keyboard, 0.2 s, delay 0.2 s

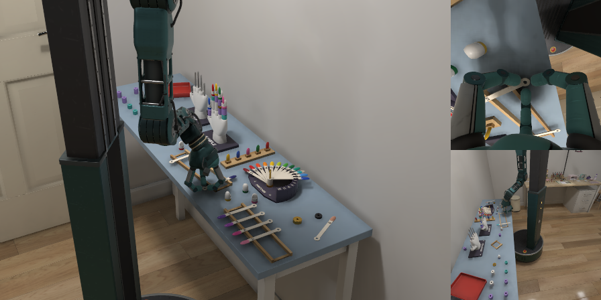R -74 1077 1599, 0 100 0, -93 0 38, 20, tips 0 -19 137, 16 9 137, -16 9 137. Base. Camera 1870, 0 50 86, 100 1 0

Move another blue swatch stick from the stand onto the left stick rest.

> d15 r31 w2 e3
